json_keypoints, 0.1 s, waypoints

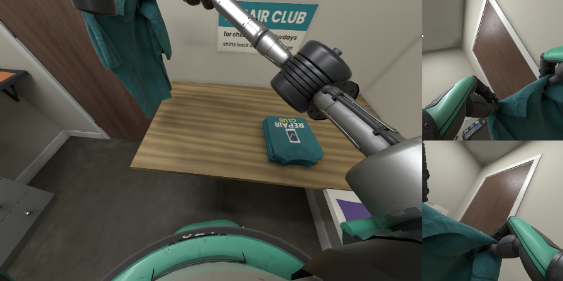R 739 103 452, 48 67 -57, 46 36 81, 0, tips 15 39 125, 22 53 126, 2 50 126, -12 47 122, -27 49 109. L 589 193 476, 71 33 -62, -48 -42 -77, 0, tips 15 -40 125, 20 -55 127, 3 -54 126, -13 -47 121, -28 -49 109. Base. Head -9 49. Camera 110 -10 534, 58 -10 -81, -15 -99 1
{"right": {"points": [681.1, 22.9, 520.3, 734.2, 99.5, 444.1, 743.5, 106.6, 460.4], "thumb": [15.2, 39.3, 125.4], "index": [21.6, 52.6, 126.3], "middle": [1.9, 50.3, 125.9], "ring": [-12.4, 47.1, 121.9], "little": [-27.2, 48.6, 109.5]}, "left": {"points": [503.2, 153.9, 549.8, 584.2, 189.0, 467.8, 593.7, 197.3, 483.3], "thumb": [14.6, -40.1, 125.2], "index": [20.4, -54.6, 126.7], "middle": [3.1, -54.4, 126.5], "ring": [-12.8, -46.6, 121.2], "little": [-27.5, -48.9, 109.3]}, "base": [0.0, 0.0, 0.000], "head": [-0.150, 0.861]}

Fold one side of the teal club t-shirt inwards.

{"right": {"points": [674.0, 10.0, 505.8, 727.5, 86.4, 429.5, 736.7, 93.5, 445.8], "thumb": [18.9, 73.3, 109.2], "index": [19.2, 32.7, 117.3], "middle": [4.3, 41.5, 121.0], "ring": [-12.4, 47.0, 121.9], "little": [-27.1, 48.6, 109.5]}, "left": {"points": [496.3, 140.3, 535.8, 577.4, 175.7, 454.2, 586.9, 184.1, 469.6], "thumb": [19.2, -73.1, 109.5], "index": [19.4, -33.0, 117.3], "middle": [4.3, -45.6, 121.8], "ring": [-12.8, -47.4, 121.2], "little": [-27.5, -49.9, 109.1]}, "base": [0.1, 0.4, -0.001], "head": [-0.154, 0.861]}
